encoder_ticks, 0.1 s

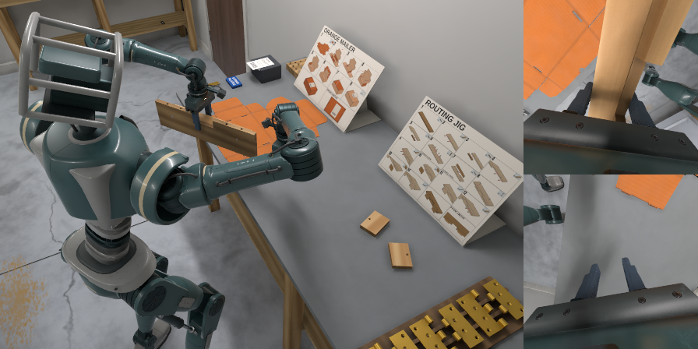R joints 112 53 -123 100 -80 74 128, 469 -293 148, 0 -1 -100, 100 6 0, 40. L joints 111 19 -115 89 -69 73 157, 481 63 180, 0 0 -100, -100 -7 0, 58. Torso joints 415. Base. Camera -380 -779 1064, 59 41 -70, 55 -84 -2
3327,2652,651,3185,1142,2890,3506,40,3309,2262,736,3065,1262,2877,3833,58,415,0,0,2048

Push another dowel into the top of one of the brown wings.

3328,2652,651,3187,1141,2890,3508,40,3311,2265,738,3066,1264,2878,3831,18,415,0,1,2049
